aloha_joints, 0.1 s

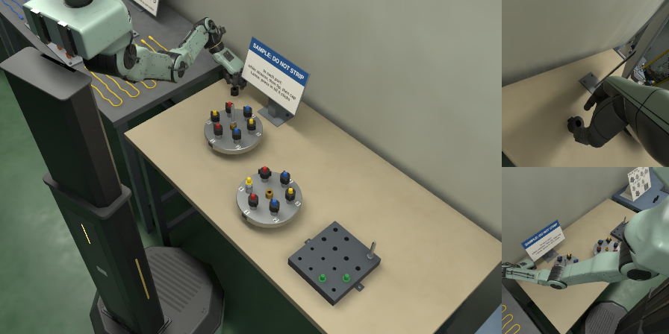R joints -17 43 43 -36 -97 107, 709 60 918, 0 -2 -100, -1 -100 2, 28, tips 19 24 148, 19 89 150, 8 53 90, -13 48 80. Torso joints 768. Base. Camera -645 -951 2328, 54 37 -75, 57 -82 0
[-0.297, 0.742, 0.750, -0.636, -1.699, 1.861, 0.24, 0.019, 0.024, 0.148, 0.019, 0.089, 0.150, 0.008, 0.053, 0.090, -0.013, 0.048, 0.080, 0.768, 0.000, 0.000, 0.000]

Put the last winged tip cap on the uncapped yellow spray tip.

[-0.287, 0.725, 0.782, -0.617, -1.696, 1.850, 0.24, 0.019, 0.023, 0.148, 0.019, 0.089, 0.150, 0.007, 0.053, 0.090, -0.013, 0.048, 0.080, 0.768, 0.000, 0.000, 0.000]
